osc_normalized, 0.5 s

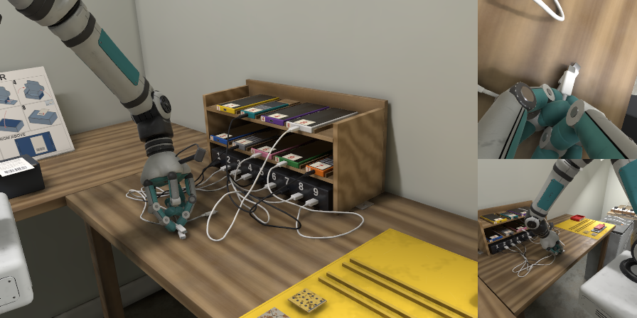R 455 33 13, -9 -53 -84, -94 33 -11, 6, tips 0 -6 144, -21 7 91, 7 10 148, 15 3 115, 9 -8 116. Base. Camera 165 -793 459, 45 83 -34, 86 -50 -7

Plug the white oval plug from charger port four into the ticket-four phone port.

[-0.002, -0.002, 0.051, 0.000, 0.000, 0.000, 1.00, 0.000, 0.000, 0.000, 0.000, 0.000, 0.000, 0.000, 0.000, 0.000, 0.000, 0.000, 0.000, 0.000, 0.000, 0.000, 0.000, 0.000, 0.000]
